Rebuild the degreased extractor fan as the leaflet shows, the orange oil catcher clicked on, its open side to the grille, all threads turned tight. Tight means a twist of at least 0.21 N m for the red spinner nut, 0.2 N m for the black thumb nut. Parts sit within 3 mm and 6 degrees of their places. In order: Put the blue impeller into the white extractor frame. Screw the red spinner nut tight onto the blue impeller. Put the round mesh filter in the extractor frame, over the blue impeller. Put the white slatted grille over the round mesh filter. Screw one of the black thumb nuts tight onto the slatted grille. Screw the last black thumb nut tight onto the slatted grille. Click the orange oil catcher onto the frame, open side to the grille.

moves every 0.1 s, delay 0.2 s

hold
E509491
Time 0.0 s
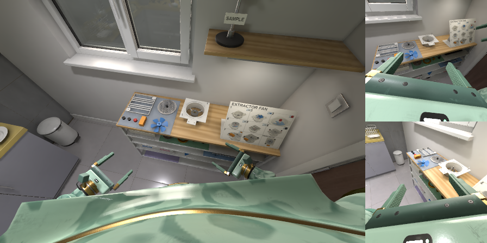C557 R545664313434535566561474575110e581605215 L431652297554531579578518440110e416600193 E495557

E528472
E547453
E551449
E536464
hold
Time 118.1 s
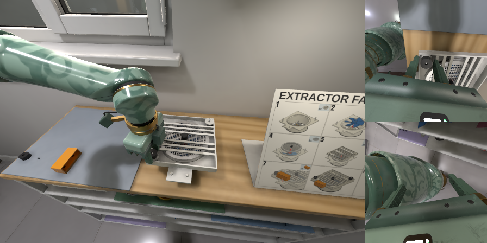C544 R553673229451583527580531551110e594579162 L477589305500600500526500596036e408513302 E507544

L500499499500501500500
hold
hold
L500499499500504500500
L500499499500522500500
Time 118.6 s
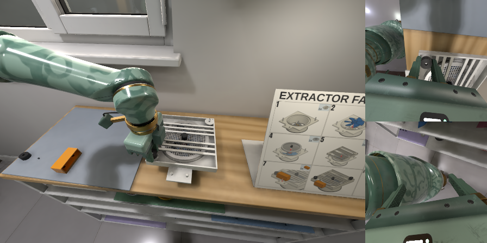C544 R553673229451583526580531551110e594579162 L477589305500600500526500597026e408513302 E507544

L500499499500541501500
L500499499500549501500
L500499499500552501500
L500499499500552501500
L500499499500552502500e504493499
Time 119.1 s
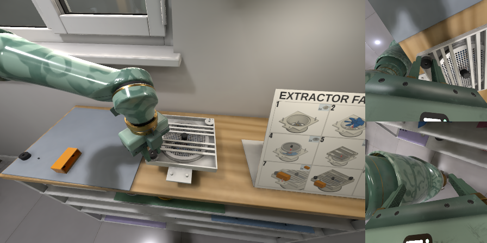C544 R553673229451583526580531551110e594579162 L477589305500600500583500556026e408511301 E507544

L500499499500551502500
L500499499500552502500
L500499499500551501500e503493498
L500499499500552502500
L499499499500551502500
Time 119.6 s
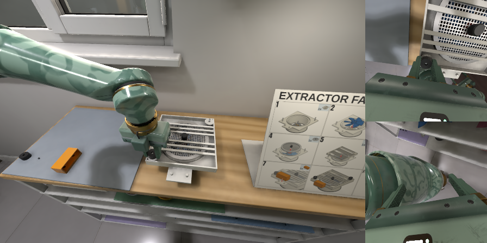C544 R553673229451583526580531551110e594579162 L477589305501600500592499462026e409509301 E507544

L499499499500551502500
L499499499501551502500
L499499500501552502500e503492498
L499499500501552502500
L499499500501551502500
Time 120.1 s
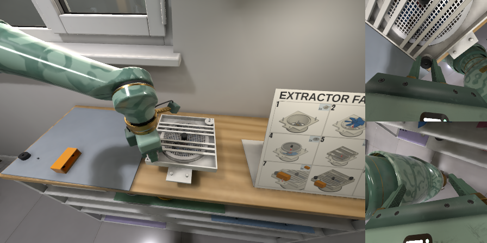C544 R553672229451583526580531551110e594579161 L477589305501600499519499402026e410506300 E507544

L499499500501551501500
L499499500501552501500
L499499500501552501500
L499499500501551501500e504494498
L499499500501552501500
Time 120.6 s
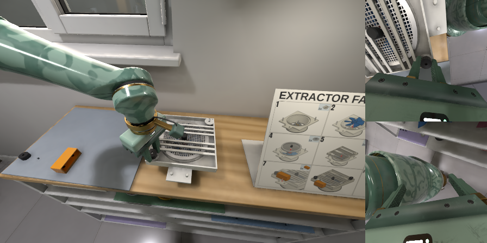C544 R552672229451583526580531551110e594579162 L477589305500600499429500429026e410505300 E507544

L499499500501552502500
L499499500501552502500
L500499500500551501500
L500499500500552502500
L500499500500552502500
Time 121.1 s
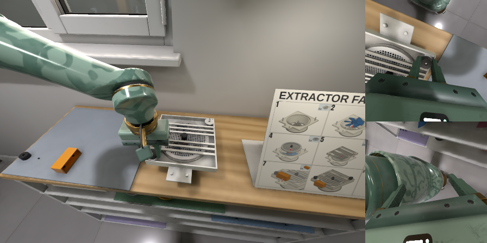C544 R553673229451583527580531551110e594579162 L477589305501600500402501519026e411504299 E507544

L500499500500551502500e504495499
L500499500501548502500
L500499500501530501500
hold
L500499500501501501500
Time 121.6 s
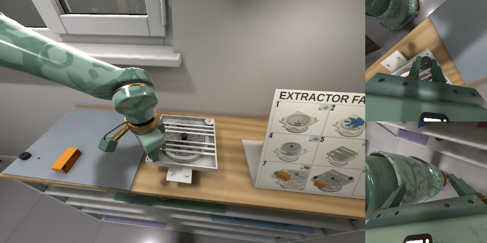C544 R553673229451583526580531551110e594579162 L477589305501600499449501586026e411503299 E507544

hold
L500499500501500501510
hold
hold
hold
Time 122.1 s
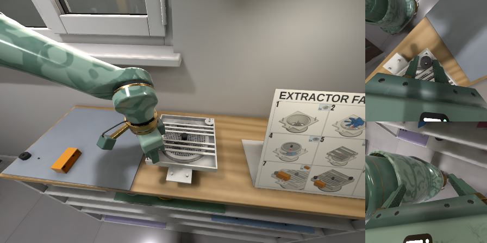C544 R553673229451583527580531551110e594579162 L477589305500600500450500587036e412502299 E507544

L499500500500496500500
L500500500500478500500
L500500500500459499500
L500499499500451499500e499501500
L500499499500449499500
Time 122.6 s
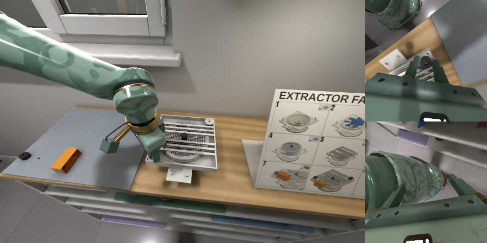C544 R553673229451583527580531551110e594579162 L477589305500600500425500566036e412503299 E507544

L500500500501449499500
L500500500500448499500
L499500499500448499500e500500500
L500500500500449499500
L500499500500449499500
